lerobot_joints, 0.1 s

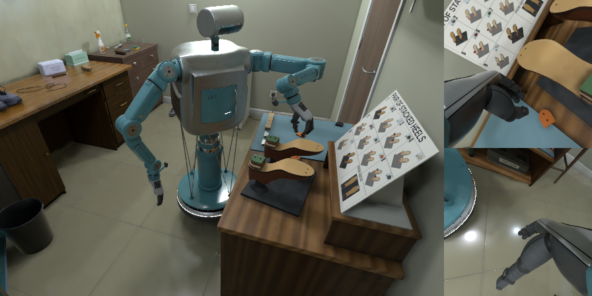R joints 31 50 -116 77 -15 -32 113, 107 -384 426, -49 -14 -86, 86 4 -50, 96, tips 15 -12 123, 21 106 124, 4 106 125. L joints 100 48 -91 121 54 -99 93, 510 234 905, -8 8 -99, -91 -42 4, 19, tips 15 -30 125, 24 -64 126, 6 -64 125. Torso joints 220. Base. Camera 1255 -525 1476, -75 37 -55, 44 90 1
{"right_j1.pos": 30.6, "right_j2.pos": 50.5, "right_j3.pos": -116.5, "right_j4.pos": 77.0, "right_j5.pos": -14.6, "right_j6.pos": -31.6, "right_j7.pos": 113.2, "right_grip.pos": 100, "right_thumb_x.pos": 15.0, "right_thumb_y.pos": -12.1, "right_thumb_z.pos": 123.0, "right_index_x.pos": 21.2, "right_index_y.pos": 105.7, "right_index_z.pos": 124.2, "right_middle_x.pos": 4.1, "right_middle_y.pos": 106.4, "right_middle_z.pos": 125.3, "left_j1.pos": 100.2, "left_j2.pos": 47.9, "left_j3.pos": -90.8, "left_j4.pos": 120.8, "left_j5.pos": 54.2, "left_j6.pos": -98.5, "left_j7.pos": 93.5, "left_grip.pos": 20, "left_thumb_x.pos": 15.0, "left_thumb_y.pos": -29.7, "left_thumb_z.pos": 124.7, "left_index_x.pos": 23.7, "left_index_y.pos": -64.1, "left_index_z.pos": 125.9, "left_middle_x.pos": 6.1, "left_middle_y.pos": -64.0, "left_middle_z.pos": 125.5, "t1.pos": 220.4, "forward.pos": 0.0, "left.pos": 0.0, "turn_left.pos": 0.0}

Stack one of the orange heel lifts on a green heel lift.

{"right_j1.pos": 30.5, "right_j2.pos": 50.4, "right_j3.pos": -116.5, "right_j4.pos": 76.8, "right_j5.pos": -14.6, "right_j6.pos": -31.6, "right_j7.pos": 113.2, "right_grip.pos": 100, "right_thumb_x.pos": 15.0, "right_thumb_y.pos": -12.0, "right_thumb_z.pos": 123.1, "right_index_x.pos": 21.2, "right_index_y.pos": 105.6, "right_index_z.pos": 124.3, "right_middle_x.pos": 4.0, "right_middle_y.pos": 106.3, "right_middle_z.pos": 125.3, "left_j1.pos": 95.8, "left_j2.pos": 49.0, "left_j3.pos": -96.5, "left_j4.pos": 119.5, "left_j5.pos": 49.2, "left_j6.pos": -92.2, "left_j7.pos": 89.6, "left_grip.pos": 49, "left_thumb_x.pos": 15.0, "left_thumb_y.pos": -14.0, "left_thumb_z.pos": 124.7, "left_index_x.pos": 23.7, "left_index_y.pos": -79.8, "left_index_z.pos": 125.9, "left_middle_x.pos": 6.1, "left_middle_y.pos": -79.8, "left_middle_z.pos": 125.5, "t1.pos": 221.0, "forward.pos": 0.0, "left.pos": -0.1, "turn_left.pos": 0.0}
